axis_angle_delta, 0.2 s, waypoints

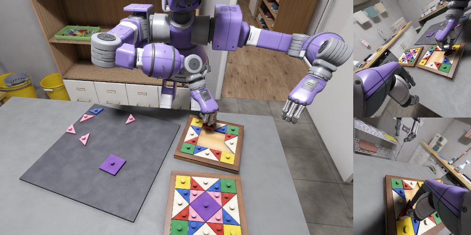R 408 135 56, 0 0 -100, 77 64 0, 1, tips 15 36 124, 16 60 126, 6 44 68, -10 41 61. L 446 404 151, 0 0 -100, -76 65 0, 25, tips 15 -27 124, 21 -67 125, 4 -67 125, -12 -67 122. Base. Camera 1040 86 638, -74 -8 -67, -11 99 1

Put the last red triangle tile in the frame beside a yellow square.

right position: 0.0 -0.1 -0.4; rotation: -0.01 0.00 1.00 1.0; gripper: 0.0; thumb: 0.1 0.5 -0.1; index: 0.0 -0.5 -0.2; middle: 0.0 0.0 0.0
left position: 0.0 0.0 0.0; gripper: 2.5; thumb: 0.0 0.0 0.0; index: 0.0 0.0 -0.1; middle: 0.0 0.1 0.0; ring: 0.0 0.0 0.0
base: 0.0 0.0 0.0
